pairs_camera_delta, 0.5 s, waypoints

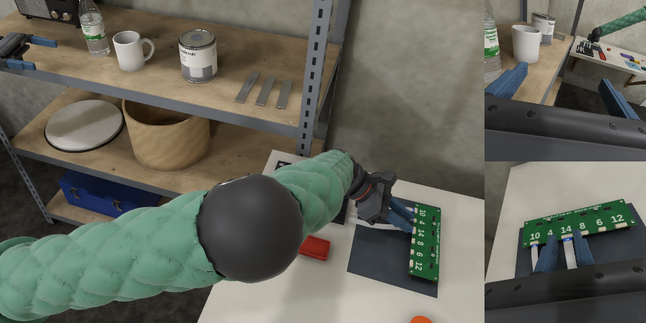R 371 134 957, 80 57 17, -34 67 -66, 25. L -566 -302 1199, 98 18 -8, -18 70 -69, 110. Camera 831, -1 -70 -72

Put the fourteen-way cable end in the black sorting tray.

R: position x=+9 y=+12 z=+8 | L: position x=+0 y=+0 z=+0
